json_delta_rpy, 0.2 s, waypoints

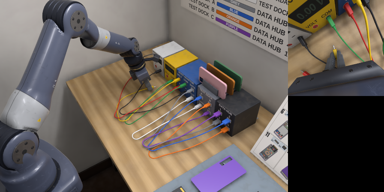R 646 38 18, 23 -17 -96, -56 -83 1, 10. Camera -18 -600 771, 53 54 -66, 65 -75 -9

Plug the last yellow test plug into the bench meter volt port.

{"arm": {"position": {"x": 34.7, "y": -9.6, "z": 20.0}, "rotation": {"roll": 0.4, "pitch": -0.1, "yaw": 12.5}, "grip": 0.00}}
